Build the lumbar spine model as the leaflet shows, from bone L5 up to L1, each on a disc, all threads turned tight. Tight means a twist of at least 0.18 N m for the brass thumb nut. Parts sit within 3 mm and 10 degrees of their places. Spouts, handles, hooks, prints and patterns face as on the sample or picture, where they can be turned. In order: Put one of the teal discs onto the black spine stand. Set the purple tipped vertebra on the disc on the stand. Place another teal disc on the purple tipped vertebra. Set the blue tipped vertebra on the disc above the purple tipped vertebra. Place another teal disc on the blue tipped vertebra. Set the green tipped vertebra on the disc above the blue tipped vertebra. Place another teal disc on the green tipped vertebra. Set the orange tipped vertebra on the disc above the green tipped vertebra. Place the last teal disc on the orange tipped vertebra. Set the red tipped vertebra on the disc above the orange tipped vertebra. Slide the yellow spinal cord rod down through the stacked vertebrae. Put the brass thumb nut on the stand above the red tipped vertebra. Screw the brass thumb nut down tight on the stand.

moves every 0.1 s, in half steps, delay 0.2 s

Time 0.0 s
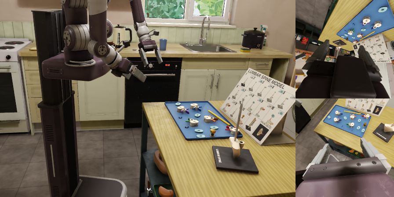C521 R491584525562562547568488427094e449480502 L513585601537582456578499563094e467474622

hold
B500500497
B501499489
B502497477
B503496465
R500500498 B504495455
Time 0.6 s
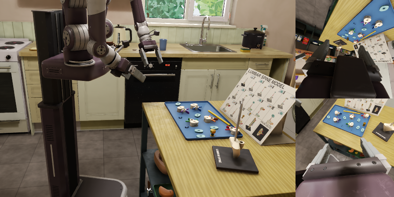C521 R489584521565562545564487424094e447480501 L515585596535582454581499559094e468474620

L500498498 B505494445
B506493436
B506492429
B506491424
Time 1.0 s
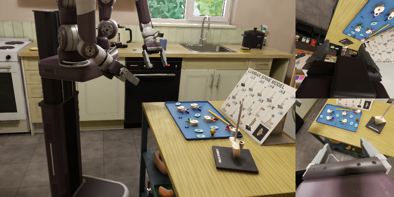C521 R483584509570562535553488416094e438480495 L519585580528582450588499547094e477474609

B507491421
B507491418
B507491418
B507491419
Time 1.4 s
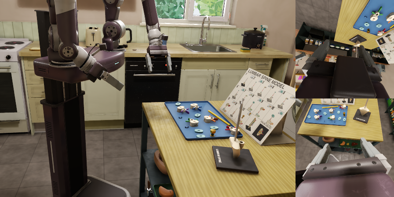C521 R470584493576562519533488406094e422480489 L520585553516582445597499526094e486474591

B507491423
B506492427
B505493434
R498498501 B505494442
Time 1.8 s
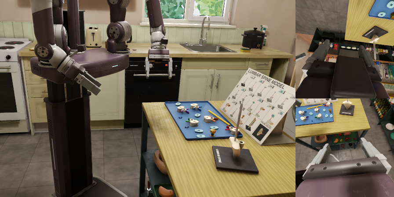C521 R453584479578562501511488401094e406480486 L516585527503582443600499504094e491474572

B505494451
B504496461
B502497473
B501498485
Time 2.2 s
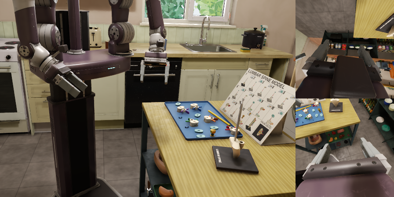C521 R440584472578562489495488401094e395480487 L509585510494582443599499488094e492474559

hold
hold
hold
hold
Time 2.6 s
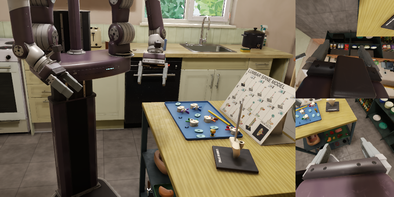C521 R438584472578562487494488401094e393480487 L508585508493582443599499486094e492474556

hold
hold
E507500
E529499
E562499
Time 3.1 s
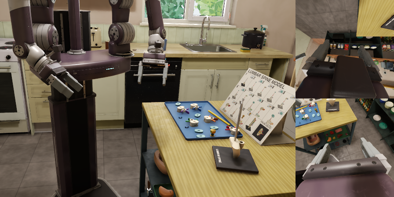C521 R438584472577562487494488401094e393480487 L509585508493582443599499486094e492474556

E595498
E617498
E621497
E606498
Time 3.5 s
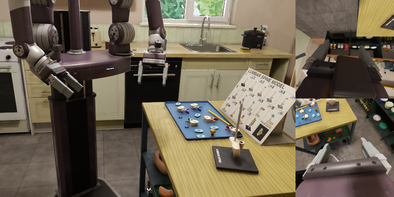C521 R438584472577562487494488401094e393480487 L509585508493582443599499486094e492474556

E573498
hold
hold
hold
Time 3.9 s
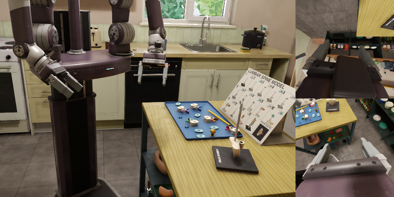C521 R438584472577562487494488401094e393480487 L509585508493582443599499486094e492474556

hold
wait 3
L500500502
L503504508502504498500
L507510517506508497500
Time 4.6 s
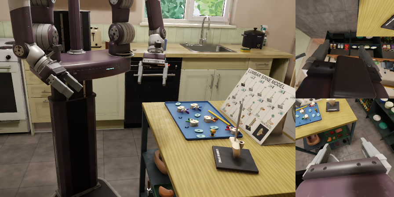C521 R438584472577562487494488401094e393480487 L509585508493582443599499486094e492474557

L514516526511512494500
L520522538515516492500e516506502
L527528549518522487500e521508503
L535534560522526485500e525510504
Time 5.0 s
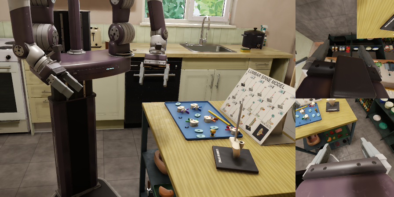C521 R438584472577562487494488401094e393480487 L512589514492587451597496476094e495475556

L547536570526530482500e531512506
L557540583527534480500
L566540591529538478500
L575538598531540475500
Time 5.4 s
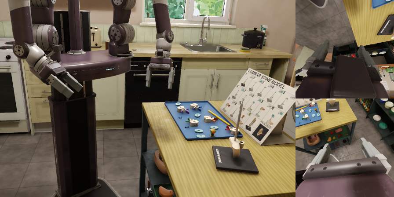C521 R438584472577562487494488401094e393480488 L522597530494595469588490454094e502477558

L584536603530544471500
L591534608530546469500
L595530607530548469500
L596526603528550468500
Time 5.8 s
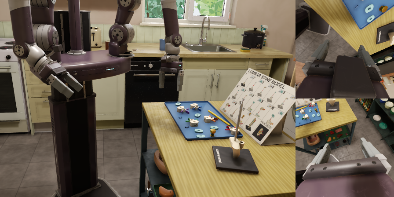C521 R438584472577562487494488401094e393480487 L538603548505599486570487430094e512481562

L595524597526552468500
L588520590522552469500
L579518581518552471500
L567516573514552474500
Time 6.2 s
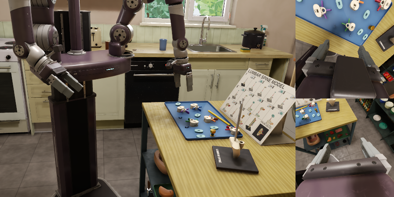C521 R439584472577562487494488401094e393480487 L560609570525597499533490406094e519488570

Re499500496 L556516565511550476500e546520550
L544514554509548480500e580498551
Re500498486 L547524560513552478500
L553548575519558475500
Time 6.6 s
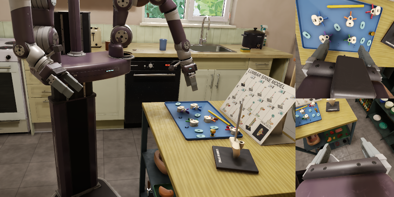C521 R438584472578562487494488401094e393479487 L567608576533594492508489401094e513494577

L553542585520560471500e565536571
L540532583518556473500e542534567
L521520560513542480500e517528550
L504506526504526489500e502516528
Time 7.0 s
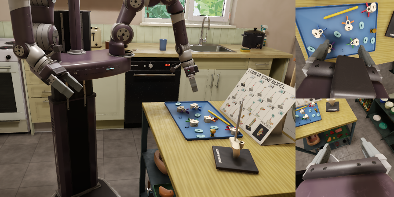C521 R439584472577562487494488401094e393480488 L573615586540591488477497403094e524499587

L499500506501514496500e498508512
Re499500492
L500498500500502500500
hold
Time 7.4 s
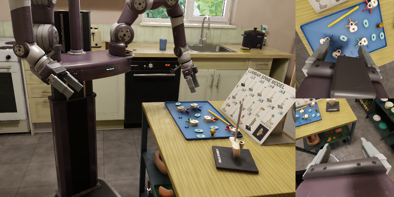C521 R438584472577562487494488401094e393480488 L574616590542589484465500406094e525501591

L498500500
hold
L499498496500502498500
L503500492500506498500
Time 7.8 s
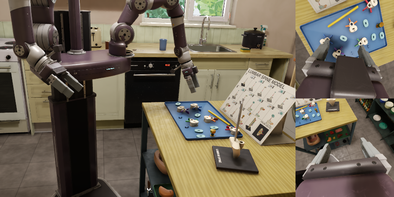C521 R439584472577562487494488401094e393480487 L574617590542589484465500406094e525501591

L506504485500510498500
L512512474499518496500
L519518463497526496500
L524522454497534494500
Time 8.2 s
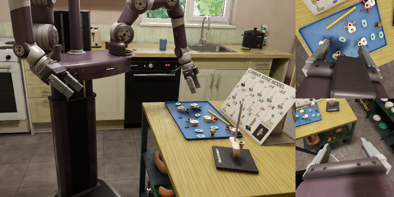C521 R438584472577562487494488401094e393480487 L575618587542589481458500409094e526503591

L525522452497536494497
L527522450495536493500
L527522450495536493466
L525524448495536493500
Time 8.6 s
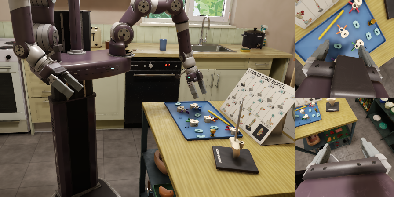C521 R439584472577562487494488401094e393480487 L582624576538586467434500425094e532509589

L525524448493536495500
L525524448493536495500
L525524448493536495500
L525524448493536495500
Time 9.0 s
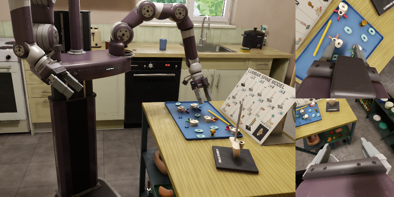C521 R439584472577562487494488401094e393480487 L587629566532584456419500442060e539518586

L525524448493536495500
L527524448491536495500
L525524450491534495500
L522526456493530497500
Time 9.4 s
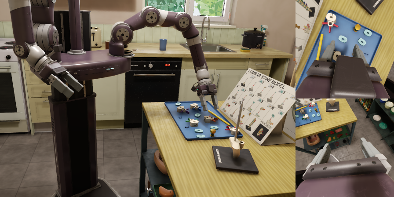C521 R439584472577562487494488401094e393480487 L593635554519580443405500468060e544529583

L517526465495524497500
L509524480496514499500
L501520492
L498510498500500498500
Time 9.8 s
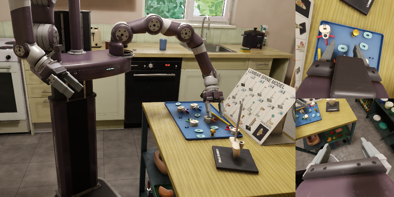C521 R439584472577562487494488401094e393480487 L596641548511578439401500483060e547541580

hold
hold
hold
hold
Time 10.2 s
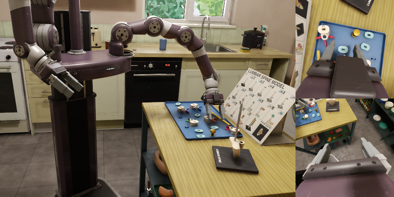C521 R439584472577562487494488401094e393480487 L596642548512578439402501483060e547542580

hold
L496496501
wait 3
L498510498
L497524496
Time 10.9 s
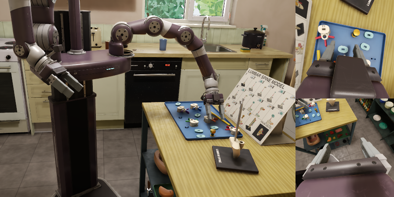C521 R439584472577562487494488401094e393480487 L596642548512578439402501482060e547542580

L497540496
L497548496
L498540498
L498526500500500498500
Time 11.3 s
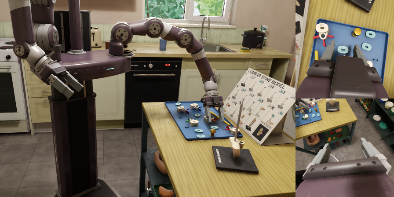C521 R439584472577562487494488401094e393480487 L596649547511578439402501483060e547550579

L498512500
hold
hold
L498496500500500500460
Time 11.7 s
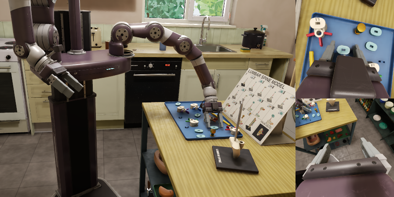C521 R439584472577562487494488401094e393480487 L596653547512578439401501483060e546554579

L498498500500500500460
L498498500500500500460
L498498500500500500490
L498498500500500500490
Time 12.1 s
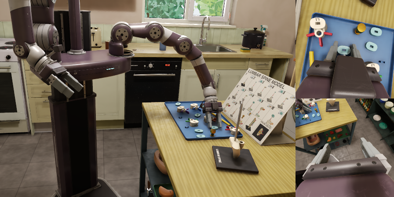C521 R439584472577562487494488401094e393480487 L596653547512578439401501483043e546554579

L498498500500500500490
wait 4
L498484500
L500470500
L502452498500494500500
L501446496500486500500
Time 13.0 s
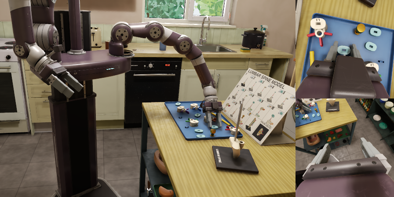C521 R439584472577562487494488401094e393480487 L596651547512578439402501483043e547551579

L507448491500474500500
L512456486500466500500
L515452482500462500500
Re500500502 L519444475500460500500e494434471
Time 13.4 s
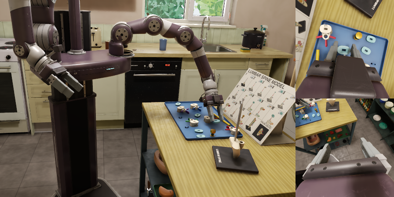C521 R439584472577562487494488401094e393480487 L598641545522578442406501466043e546539577

L520434471500460500500
L521424465500460500500
L519416461500460500500
L520410457500460500500
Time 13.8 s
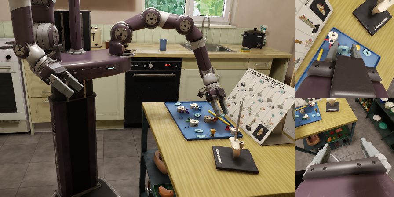C521 R439584472577562487494488401094e393480487 L603626538540578452422501438043e543525570

L517406451500462500500
L517404449500462500500
L512404446500460500500
L510406444500460500500
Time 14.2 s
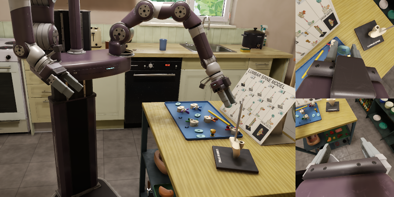C521 R439584472577562487494488401094e393480487 L607609530551578463440501420043e536509559

L503410441500460500500
L495414438500460498500
L485422436500460498500
L475432437500462500500e451488455
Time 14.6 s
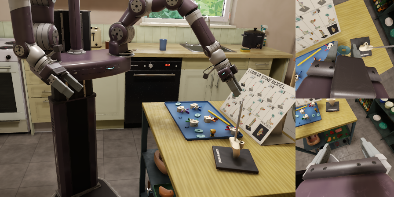C521 R439584472577562487494488401094e393480487 L607588516560577481469500405043e526499549

Re499500496 L465450440502464500500e459496455
Re499500490 L460466447502466500500e463504457
L468478458500474500500
L474490475500484500500
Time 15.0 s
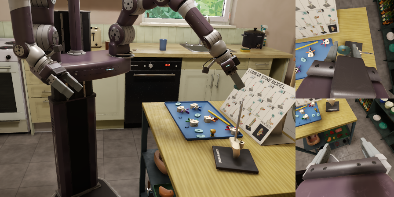C521 R438584472577562487494488401094e393479487 L601579504563577495492500400043e517497540

L486496490
hold
hold
hold
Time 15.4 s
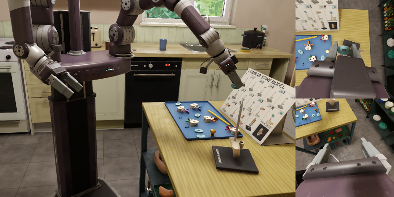C521 R438584472577562487494488401094e393480487 L598578501563577500499500400043e514498537

hold
hold
L499498492
L501498478500502500500
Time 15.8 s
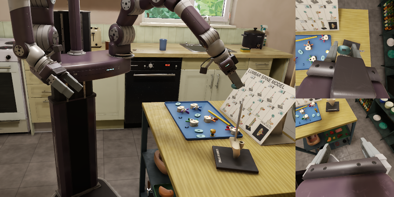C521 R438584472577562487494488401094e393480486 L598579501563577500499500400043e515498537

L502500455500506500500
L501504439500510500500
L502504429500512500500
L502504431498512500500
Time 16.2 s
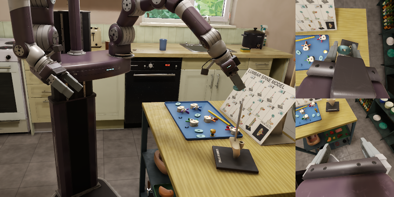C521 R438584472577562487494488401094e393480486 L599579492563578498495501400043e516501533

L500502447498510500500
L499500468
L498498484
hold
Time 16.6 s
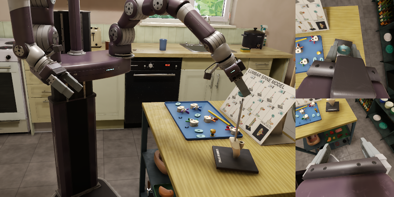C521 R438584472577562487494488401094e393480487 L599580481562578493489501401043e517505527

hold
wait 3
L499498504
hold
hold
